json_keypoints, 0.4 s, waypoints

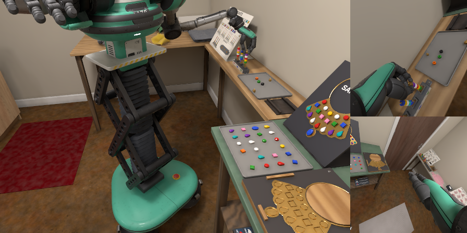R 342 -377 1263, 0 0 -100, 100 0 0, 30, tips 55 104 74, 27 143 97, 5 153 102, -18 145 97, -40 123 85. L 156 653 919, -1 0 -100, -90 -44 1, 4, tips 15 -37 124, 21 -60 125, 4 -52 124, -12 -51 122, -28 -53 110. Base. Camera 799 -507 1334, -62 57 -55, 70 72 -4
{"right": {"points": [341.9, -377.8, 1383.1, 316.9, -377.4, 1263.2, 366.4, -377.3, 1263.1], "thumb": [55.2, 103.7, 74.4], "index": [26.6, 143.1, 97.2], "middle": [4.5, 153.3, 102.2], "ring": [-17.6, 144.7, 97.3], "little": [-39.8, 122.6, 85.4]}, "left": {"points": [156.7, 652.3, 1039.4, 144.9, 647.4, 919.5, 166.5, 658.0, 919.3], "thumb": [14.8, -37.2, 123.8], "index": [21.1, -60.3, 125.5], "middle": [4.1, -52.2, 123.8], "ring": [-12.3, -51.2, 121.6], "little": [-27.6, -53.0, 109.6]}, "base": [0.0, 0.0, 0.000]}

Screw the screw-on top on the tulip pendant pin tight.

{"right": {"points": [341.5, -377.4, 1382.9, 317.1, -377.4, 1262.9, 365.9, -377.4, 1262.9], "index": [26.7, 143.2, 97.1], "middle": [4.5, 153.4, 101.3], "ring": [-17.8, 144.4, 97.8], "little": [-39.9, 122.6, 85.3]}, "left": {"points": [157.2, 653.1, 1039.7, 147.1, 654.4, 919.7, 167.0, 652.1, 919.7], "thumb": [15.8, -46.4, 121.0], "index": [20.5, -51.4, 122.5], "middle": [4.1, -51.7, 123.6], "little": [-27.4, -53.7, 109.5]}}
